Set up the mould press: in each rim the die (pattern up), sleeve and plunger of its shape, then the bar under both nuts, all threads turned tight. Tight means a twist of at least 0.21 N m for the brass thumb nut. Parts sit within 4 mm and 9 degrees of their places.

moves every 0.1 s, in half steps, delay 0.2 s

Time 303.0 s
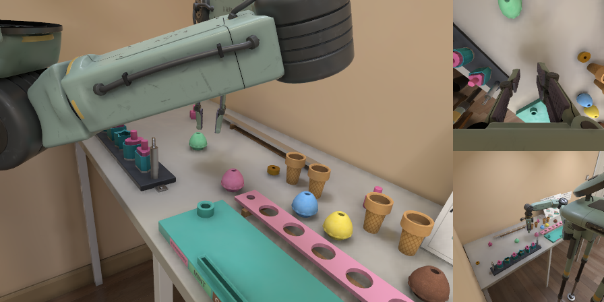C524 R495559427499600500599501489032e519502342

R619498456499542498500
R619498456499542498500
R619498456499542498500
R619500456499542498500
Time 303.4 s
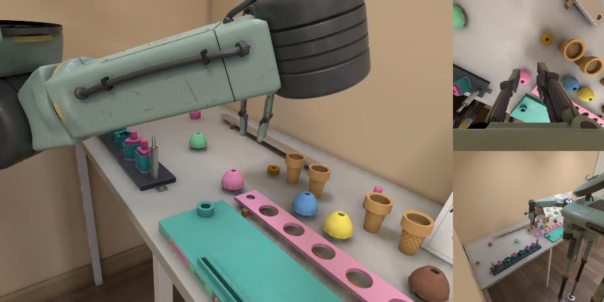C524 R520559418499600501592501460032e517503329

R619502456499542498500
R617504457499540498500
R620506458501540497500
R618510459501542497500
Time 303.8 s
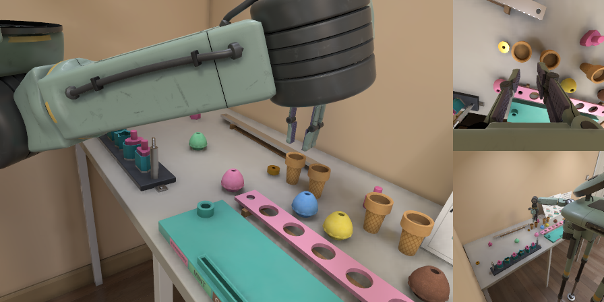C524 R545559409499600500575501434032e516504323

R615514458499542498500
R605520465499536498500
R594528469501532497500
R568536476501524497500
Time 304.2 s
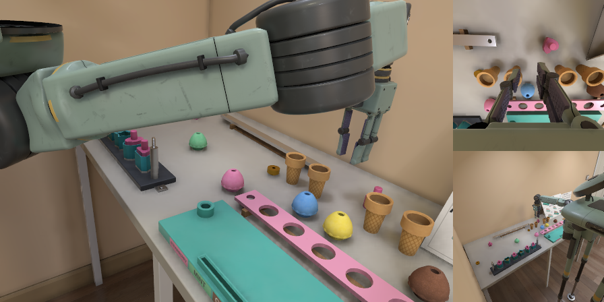C524 R569561399499600501552501415032e517507325

R544540487499514498500
R521536496499506498500
R506526501501502497500
R500514500
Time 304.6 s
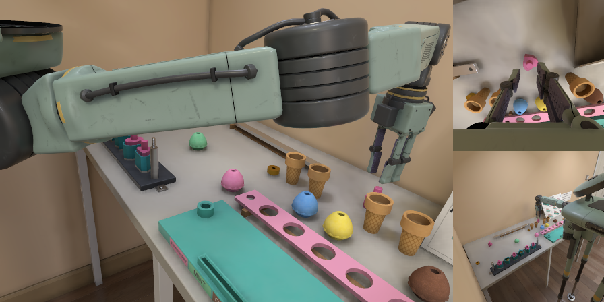C524 R582569394499600501538501408032e520512329

hold
hold
hold
hold
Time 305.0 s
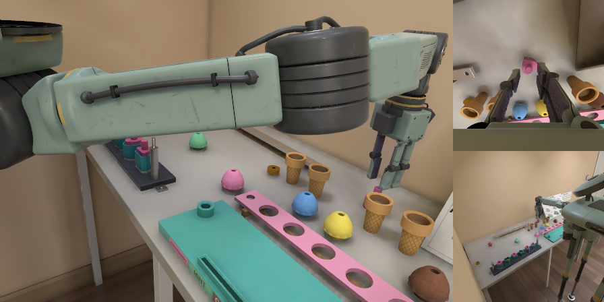C524 R583571395500600501538501407032e520513329

R501516502
R501532502
R501536502
R500524500
R500514500
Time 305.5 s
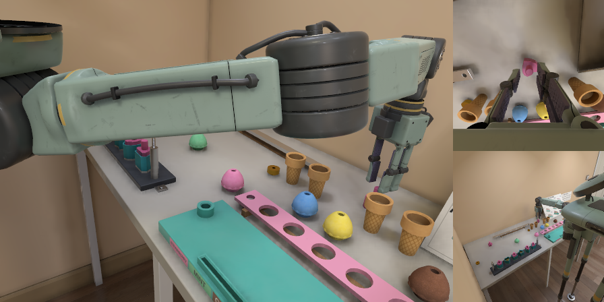C524 R583575395500600501538501407032e520515329

R500508500
R500504500
hold
R500500500500500500468
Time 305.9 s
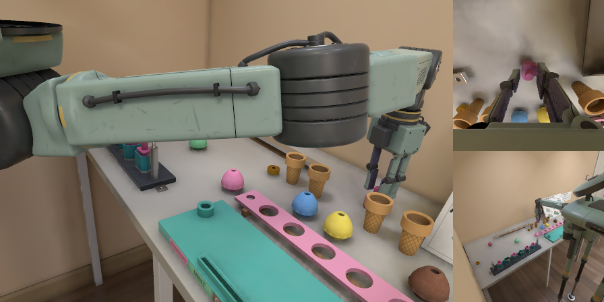C524 R583578395500600501538501407032e521516329

R500500500
hold
hold
hold
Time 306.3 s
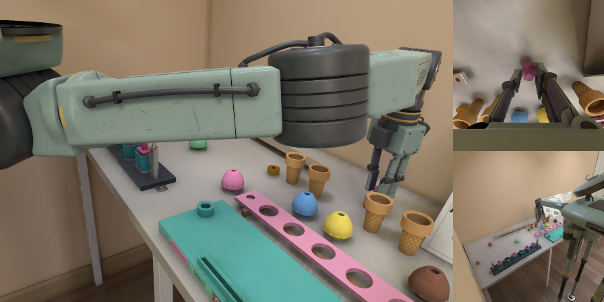C524 R583579395500600501538501407023e521517329

R500502500
hold
hold
hold
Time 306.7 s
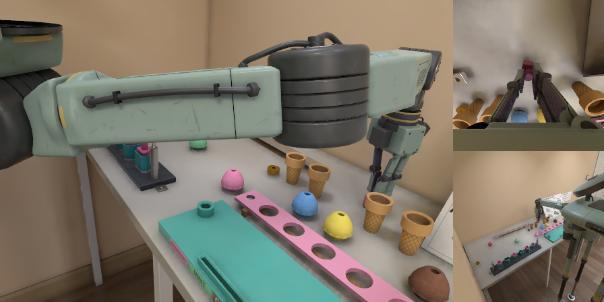C524 R583579395500600501538501407014e521517329

hold
hold
hold
R500488500
R498472501
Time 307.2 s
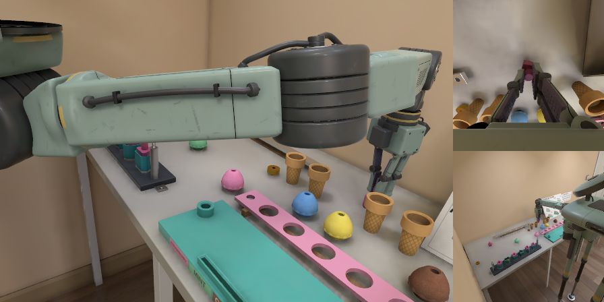C524 R583579395500600501538501407013e521517329

R484452505
R469438510
R451428516
R442430517
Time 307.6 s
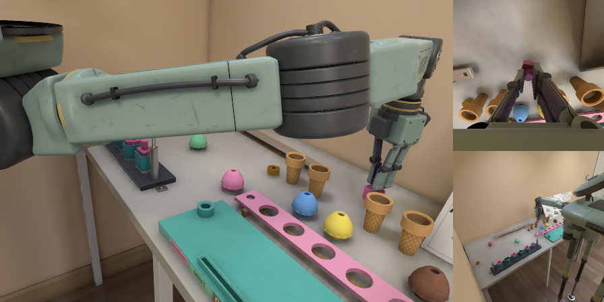C524 R581572396500600501538501407013e520514328

R447442517
R456454513
R470468509
R481478507
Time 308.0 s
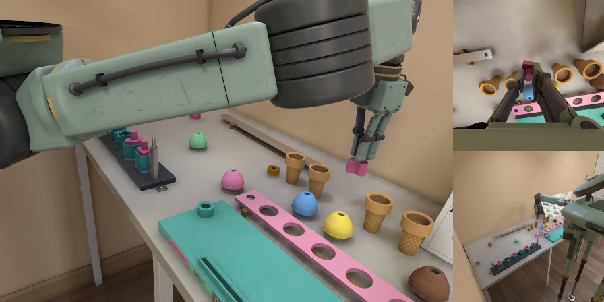C524 R570558399501600501538501407013e517505325

R490488504
hold
hold
R500502500
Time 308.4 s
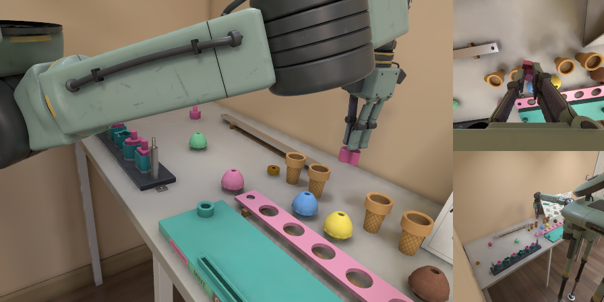C524 R566554400500600501538501407013e516502325

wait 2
B500502500
B499506500
B498511500
B496518500
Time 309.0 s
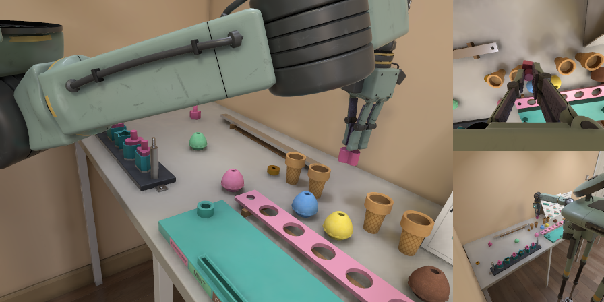C524 R566555400500600501538501407013e516502325

B495524500
B494530500
B493534500
B492537499
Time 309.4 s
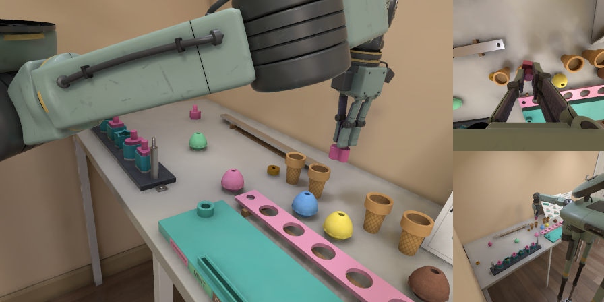C524 R561555405500600501538501407013e511502330

B492540499
B492541500
B491543500
B491542500
